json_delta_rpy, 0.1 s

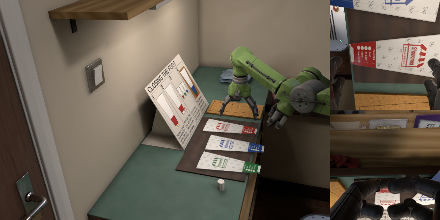R 397 -73 826, 50 0 -87, 0 100 0, 0, tips 0 0 147, 18 11 108, -18 11 108, -18 -11 108. L 530 -74 863, 0 0 -100, 100 0 0, 126, tips 18 74 147, 18 -74 146, -18 -74 147, -18 74 147. Base. Camera 345 1224 1572, 33 -82 -46, -94 -34 -6

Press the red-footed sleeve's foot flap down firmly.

{"right": {"position": {"x": 4.8, "y": -1.7, "z": -1.1}}, "left": {"position": {"x": 3.9, "y": 0.3, "z": -6.0}}}
